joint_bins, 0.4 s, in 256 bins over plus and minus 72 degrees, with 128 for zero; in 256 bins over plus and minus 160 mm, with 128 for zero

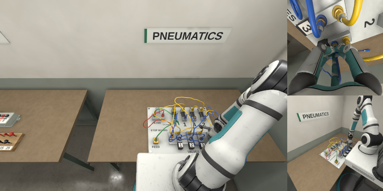R joints 44 37 130 -74 9 106, 334 -314 87, 2 -23 -97, 23 -95 23, 8, tips 0 -7 143, 9 -2 145, 10 10 144, -9 11 144, -9 -2 145. Torso joints 842. Base. Camera 18 186 933, 64 0 -77, 0 -100 0

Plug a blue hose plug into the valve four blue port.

129 132 126 114 127 142 59 128 133 122 122 130 117 125 124 118 132 123 118 134 130 117 128 128 128 128
